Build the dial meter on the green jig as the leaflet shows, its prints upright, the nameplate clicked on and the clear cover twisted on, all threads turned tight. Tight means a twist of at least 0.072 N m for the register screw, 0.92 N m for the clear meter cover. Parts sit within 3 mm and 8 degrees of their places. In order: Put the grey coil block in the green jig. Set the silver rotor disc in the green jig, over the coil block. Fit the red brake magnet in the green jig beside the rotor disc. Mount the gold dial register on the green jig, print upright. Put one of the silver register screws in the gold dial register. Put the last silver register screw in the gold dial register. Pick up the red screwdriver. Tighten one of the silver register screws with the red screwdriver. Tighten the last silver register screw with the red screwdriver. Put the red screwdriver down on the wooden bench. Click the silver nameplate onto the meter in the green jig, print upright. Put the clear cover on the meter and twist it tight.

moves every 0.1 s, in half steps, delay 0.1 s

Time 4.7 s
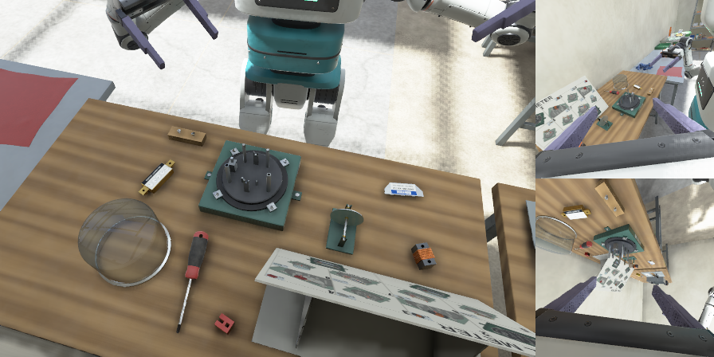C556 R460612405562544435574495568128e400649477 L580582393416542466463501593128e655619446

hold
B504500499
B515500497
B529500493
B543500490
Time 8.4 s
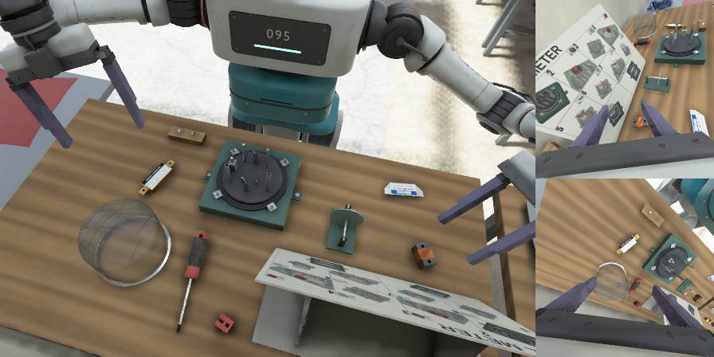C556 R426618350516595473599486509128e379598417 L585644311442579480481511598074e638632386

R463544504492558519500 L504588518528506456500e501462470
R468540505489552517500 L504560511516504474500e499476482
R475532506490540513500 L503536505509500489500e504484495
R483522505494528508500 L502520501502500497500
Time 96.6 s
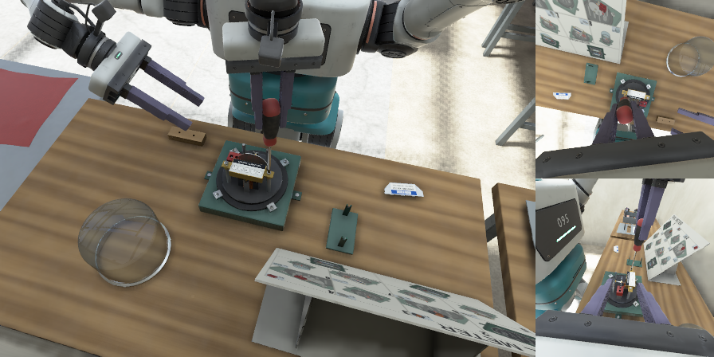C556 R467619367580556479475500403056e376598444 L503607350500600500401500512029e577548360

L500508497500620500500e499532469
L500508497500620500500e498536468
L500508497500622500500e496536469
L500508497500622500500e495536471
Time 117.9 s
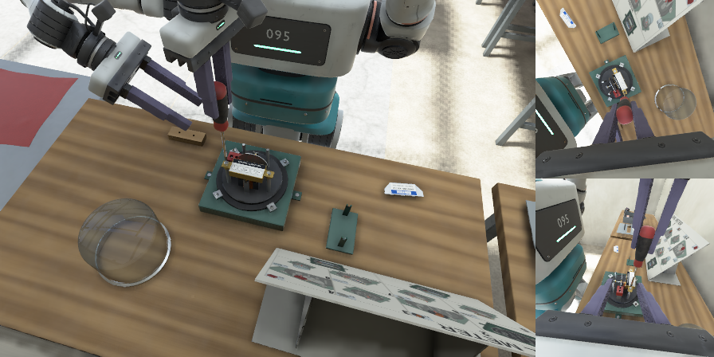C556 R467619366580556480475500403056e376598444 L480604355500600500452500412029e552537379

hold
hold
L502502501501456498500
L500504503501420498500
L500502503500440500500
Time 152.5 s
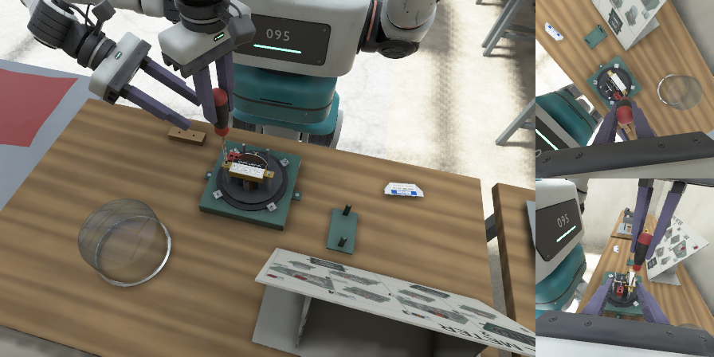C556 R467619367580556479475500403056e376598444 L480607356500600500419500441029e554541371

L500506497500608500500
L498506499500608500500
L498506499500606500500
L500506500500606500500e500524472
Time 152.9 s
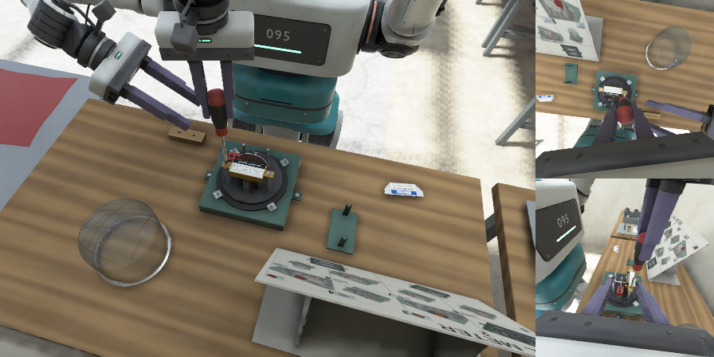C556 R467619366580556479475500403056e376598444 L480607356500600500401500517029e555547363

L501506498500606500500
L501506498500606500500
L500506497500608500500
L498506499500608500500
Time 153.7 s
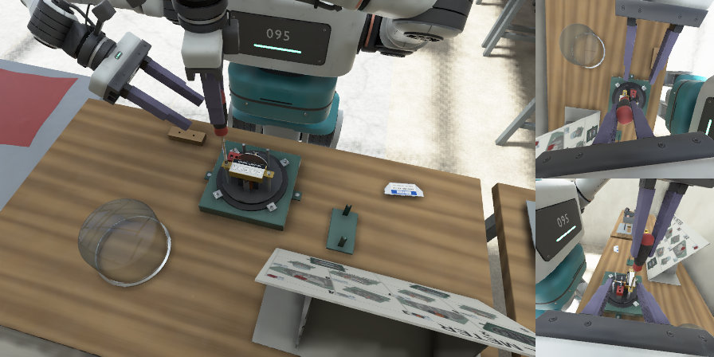C556 R467619367580556479475500403056e376598444 L480607356500600500517500598029e553558354

L500506500500608500500e496522486
L500506500500606500500e498506496
L500506500500606500500e500504497
L500506500500608500500e501502498
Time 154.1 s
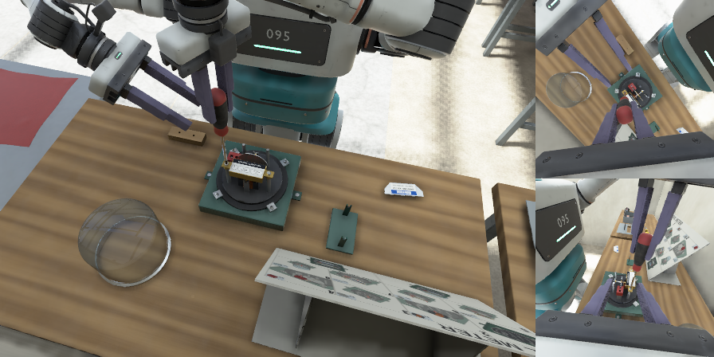C556 R467619367580556479475500403056e376598444 L480607356500600500582500558029e553560352

L500506500500610500500e500504497
L500506500500610500500e500500500
L500506500500610500500e500504497
L500506500500610500500e501502498
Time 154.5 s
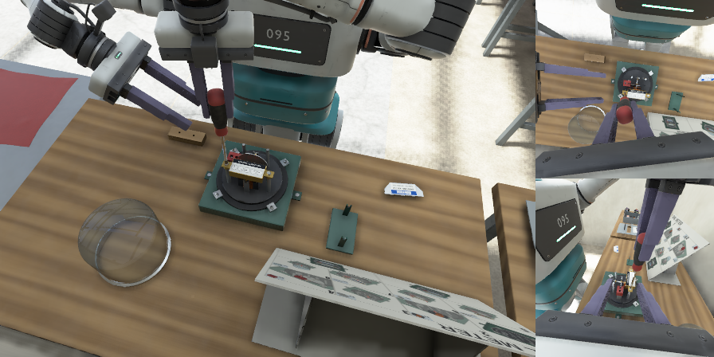C556 R467619366580556479475500403056e376598444 L480607356500600500599500483029e553560352

L500506500500612500500e500504497
L502506501500612500500e501502498
L502506501500606500500
L500506500498570499500
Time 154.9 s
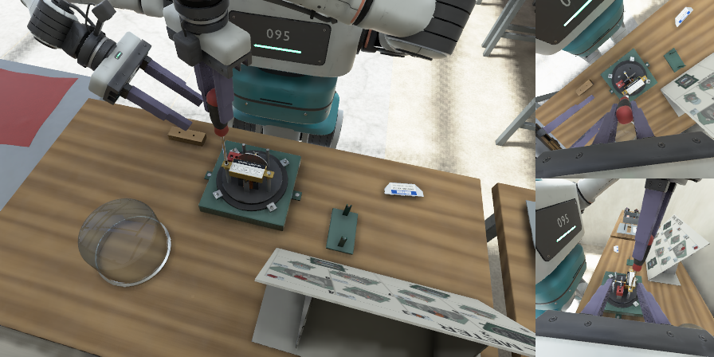C556 R467619366580556480475500403056e376598444 L480607356500600500559500420029e553561352

L500506500498532499500
hold
hold
L500488500500506500500
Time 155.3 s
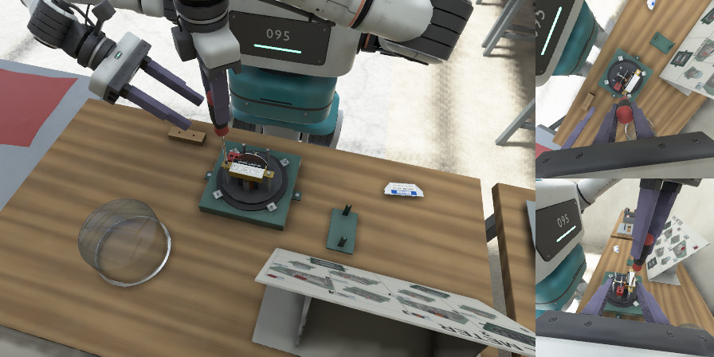C556 R467619367580556479475500403056e376598444 L480607356500600500544500410029e552561351

L500474500500498500500
L500470503498484499500
L502476504498462499500e499476517
L502492501500432500500e508476516
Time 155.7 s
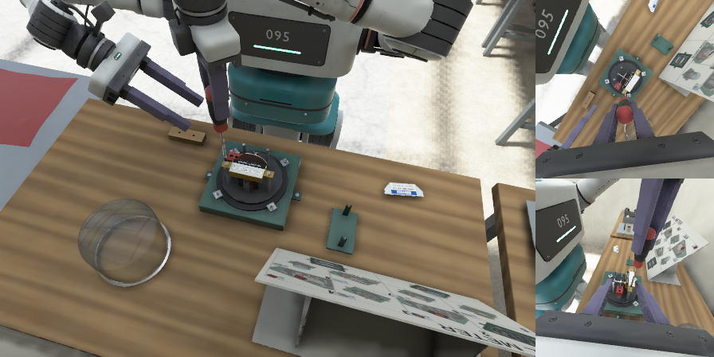C556 R467619366580556479475500403056e376598444 L480603356500600500552500414029e552558354

L504494498500406500500e512474517
L509494502500394500500
L512496504500390500500
L513498503500390500500e521470522
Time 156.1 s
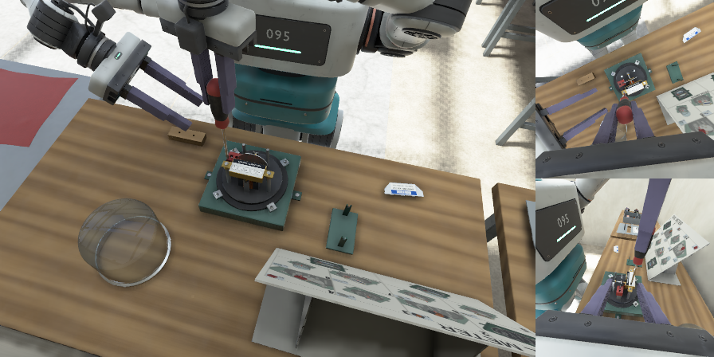C556 R467619366580556480475500403056e376598444 L482602356500600500595500468029e555553357

L513500503500390500500e520468526
L515500504500388500500e520470526
L515500504500388500500e519472528
L515498504500390500500e516470531
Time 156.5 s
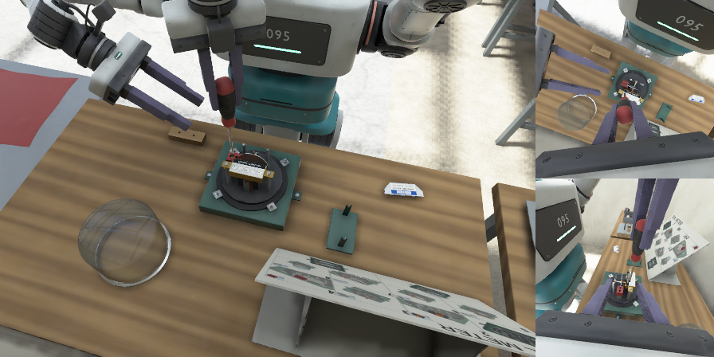C556 R467619366581556480475500403056e376598444 L485602357500600500587500549029e559546363

L515498504500390500500e517470534
L515500504500388500500e514470537
L515500504500388500500e512470540
L515498504500390500500e509472540
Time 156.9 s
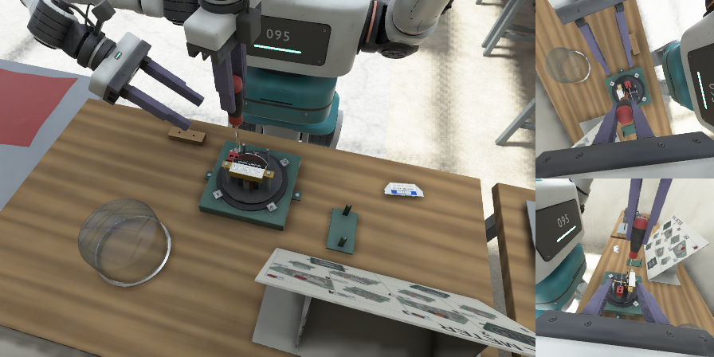C556 R467619366581556480475500403056e376598444 L488602358500600500521500598029e562539371

R503498500 L515498504500390500500e506472543
R515494497500500497500 L515500504498390499500e505480535
R532488492499500494500 L513500503498390499500e509490515
R555480485497500490500 L513500503500398500500e513498500
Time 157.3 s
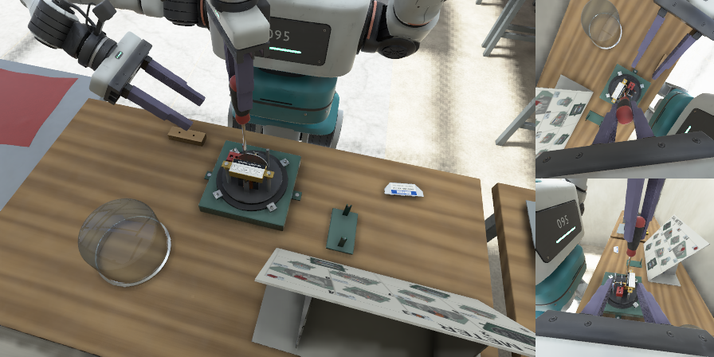C556 R469618366581555479475500403056e376597442 L491602359500600500442500582029e564535378

R572474480497500488500 L513500503500410500500e512500497
R571480482497500490500 L509500502500432500500e508502496
R564486484 L504498501500454500500e505504494
R557492486 L503500502500472500500
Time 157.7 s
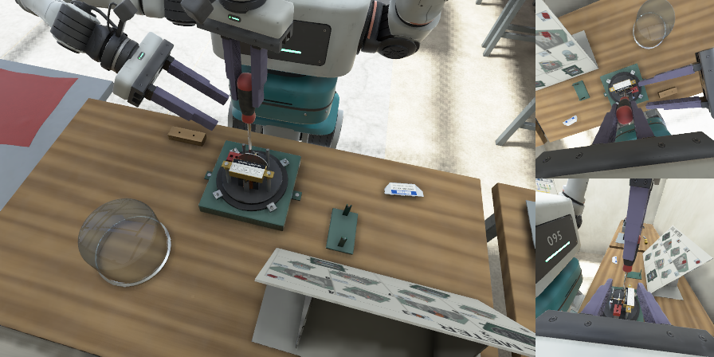C556 R483614362585549479476500403056e377592430 L493602359500600500406500535029e566536377

R551496487 L502500501500484500500
R537500491500500497500
R523500493
R514500496 L500500500
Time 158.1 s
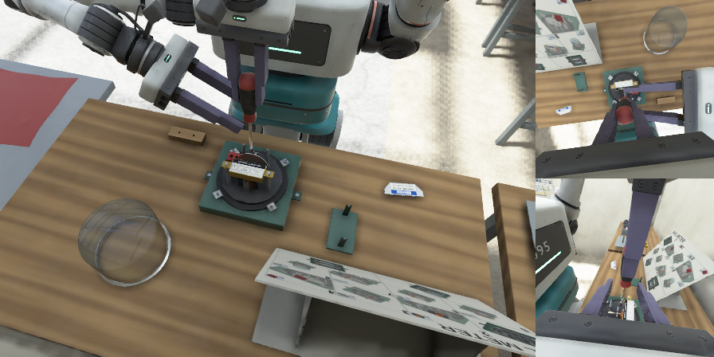C556 R493613360585548479476501403056e379589422 L494602359500600500403500525029e567535377

R507500498500502500460
R503500500500502500460
R500500500500500500460
R500500500
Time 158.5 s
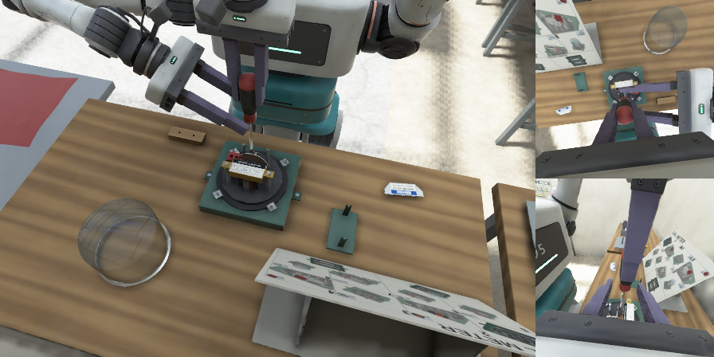C556 R495613359585548478475501403051e379588422 L494602359500600500403500525029e567535377

R500500500500500500460
hold
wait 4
L500500500500498500523
hold
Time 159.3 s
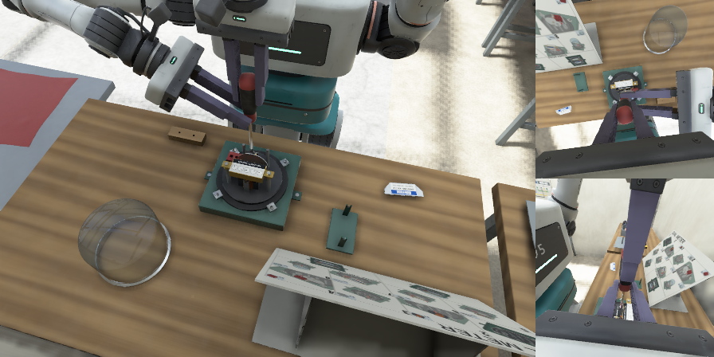C556 R495613359585548478475501403026e380588421 L494602359500600500403500525029e567535377

hold
L500498500500500500500
hold
L500500500
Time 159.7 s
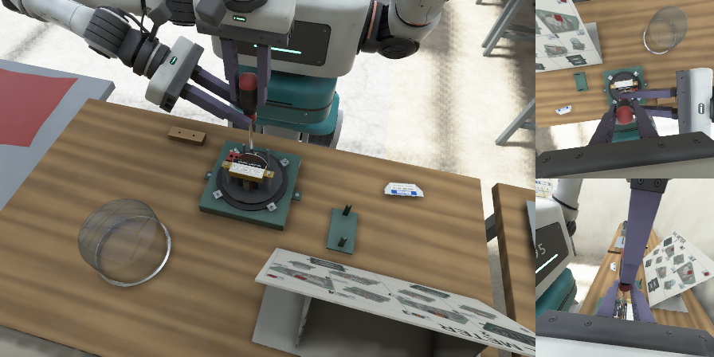C556 R495613359585548479475501403026e379588421 L494602359500600500403500525052e567535377

hold
hold
L498500493
L495500481
L491502463
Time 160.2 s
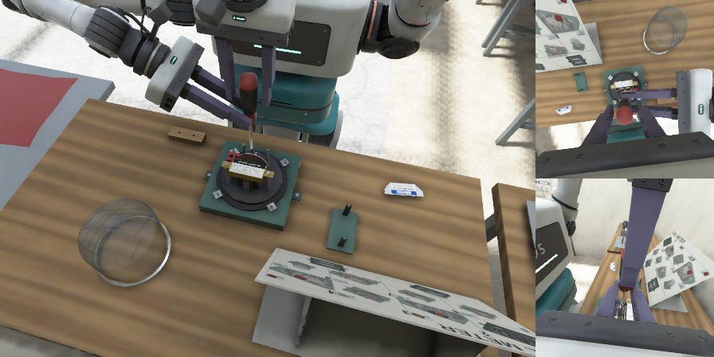C556 R495613359585548478475501403026e380588421 L493602358500600500403500525052e566536376

L485502445
R490500503 L497500446500508500500
R471498508 L522500469502522501500
R462486506488496508500 L558504485503546500540
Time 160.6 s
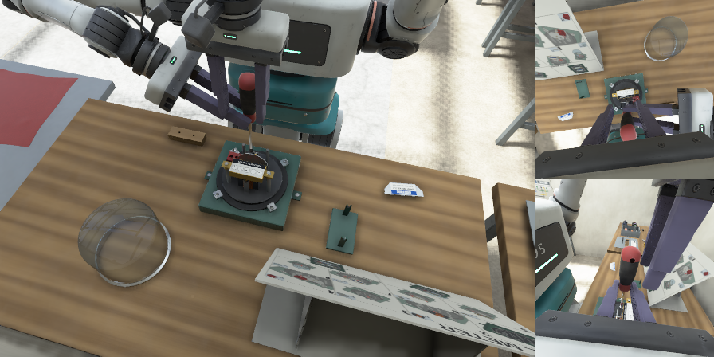C556 R493613360585548478475501403026e379589424 L492602348500600501404500529052e565539371

R466468498473490524500 L594514488504572501540
R471480472461484536500 L614532488506590502540e614534466
R473520440455480544500 L618550496508596503540e617546468
R469550420456478546500 L610562506508596503540e614558473
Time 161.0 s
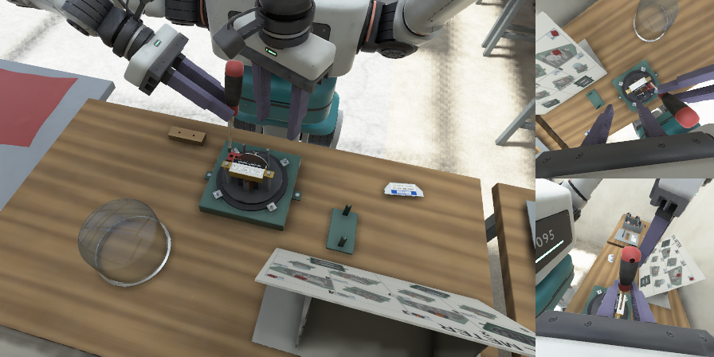C556 R485610356577559474486475404026e380585422 L513607346500600504435497576073e588547364

R469560414459476549500 L604568511506596505533e609568479
R469560414461474549500 L604572514508594506500e602576487
R469560414463472550500 L604574514508594506500e598580499
R469560414465468551500 L602574512508594509500e594584511
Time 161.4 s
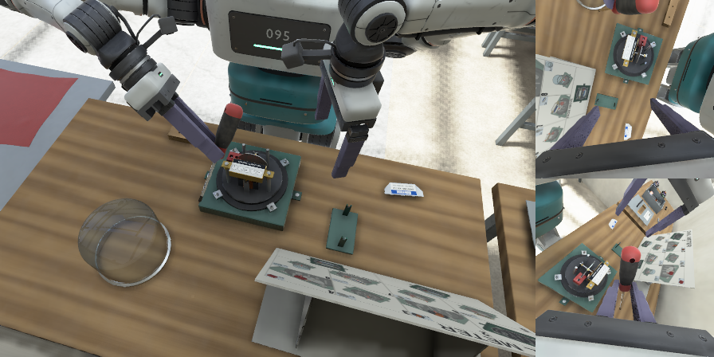C556 R479623338558574467519448417026e385581409 L536622348500600509501491600116e611563361

R468558415469466552500 L602572512508594509500e591586521
R468558415473466553500 L604572514508592509500e585586534
R468558415475464554500e547486440 L604572514507592511500e580586548
R468560418478464554500e550490440 L604574514507594513500e572584560
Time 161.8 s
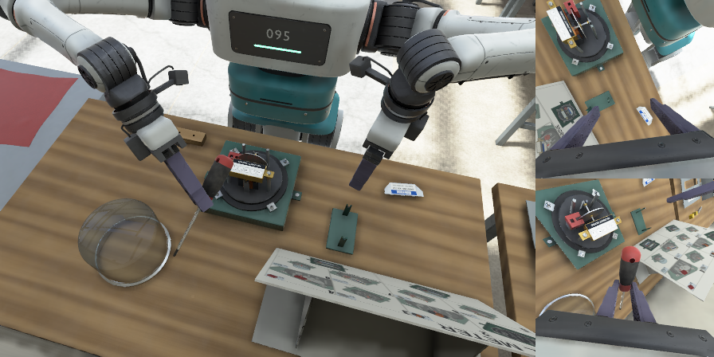C556 R472636319536585462560448439026e395579396 L559638351500599514566489575116e631583369

R468560424482462555500e552496441 L604574514507594513500
R473570440488460554500e554500445 L597570513507588513500
R480582461491460554500 L584564510506580512500
R486586479493464551500 L558554508505560509500
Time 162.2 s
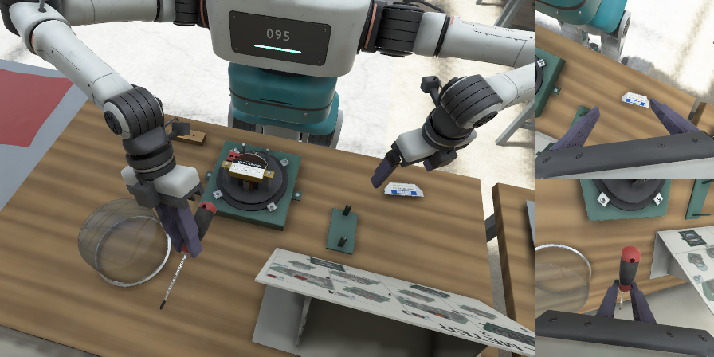C556 R465650305512591459591473467026e406579383 L580654354500598519599496517116e643598384

R491580493495468545500 L526544503503536505500
R493568499499478530500 L506532499500516503500
R497550500500490513500 L498520499
R499532502
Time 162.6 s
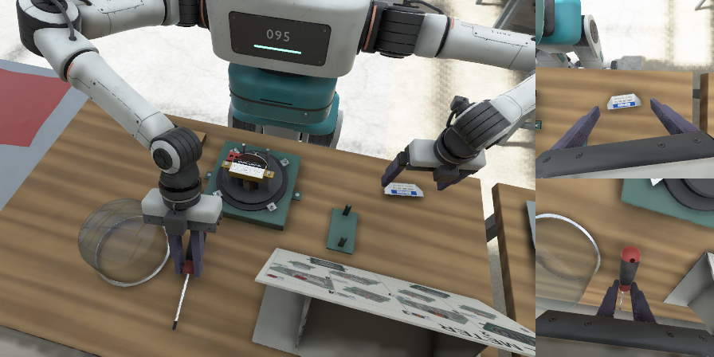C556 R464667303495591458599500487026e413582377 L586663354501598521600501493116e644601387

R502516501 L498502499
R502508501
hold
hold
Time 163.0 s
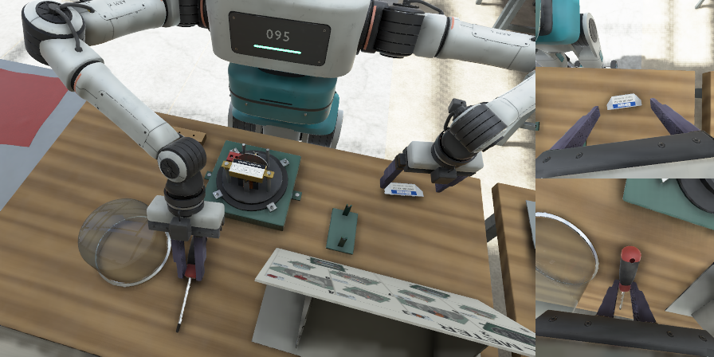C556 R464670303495590458599500487026e413584377 L585664354501598521600500493116e644601387

hold
R499500502
R499504502
R500508500
R500508500
R500508500
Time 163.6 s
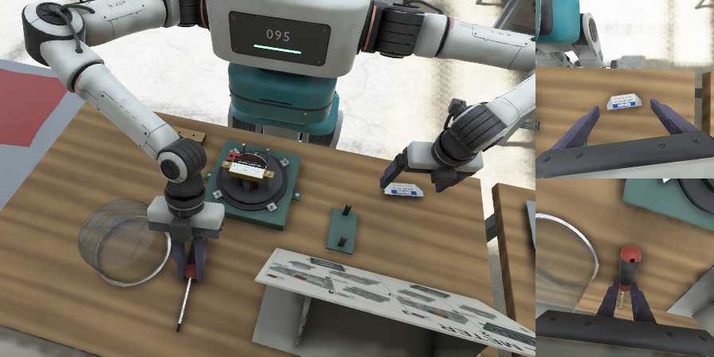C556 R464671303495590458599500487026e413584376 L585664354501598521600500493116e644601387

R499508502
hold
R500504500
hold
hold
